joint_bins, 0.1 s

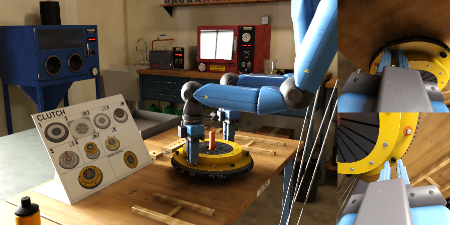R joints -8 -17 112 0 -95 -12, 325 -182 912, 0 0 -100, 33 -94 0, 17. L joints -24 12 81 0 -93 43, 476 40 913, 0 0 -100, 33 -94 0, 18. Torso joints 839. Base. Camera 516 1194 1343, 3 -97 -23, -100 -3 -1

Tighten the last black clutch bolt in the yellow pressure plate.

122 125 137 128 122 117 46 127 133 128 128 123 145 49 128 128 128 128
